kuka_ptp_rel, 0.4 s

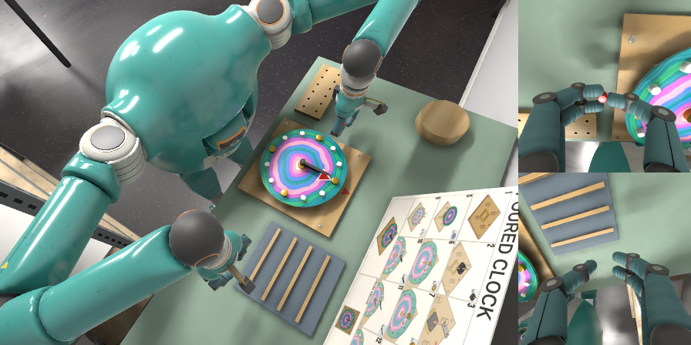R joints 111 88 -61 130 -69 94 -20, 384 -230 971, 1 1 -100, 0 -100 -1, 22, tips 0 -20 146, 12 19 147, -12 19 147. L joints 97 85 -56 141 -78 90 -1, 343 215 902, -1 0 -100, 16 -99 0, 2, tips 0 11 129, 12 -9 130, -12 -8 130. Torso joints 387. Base. Camera 531 -219 1594, -35 25 -90, 74 67 -10

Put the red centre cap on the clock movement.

R: PTP_REL {A1 0.09, A2 -0.03, A3 0.04, A4 0.02, A5 0.05, A6 0.06, A7 0.08}
R: GRIP(22.0)
L: PTP_REL {A1 11.29, A2 -21.98, A3 -1.74, A4 -4.48, A5 2.69, A6 5.40, A7 19.33}
L: GRIP(0.3)
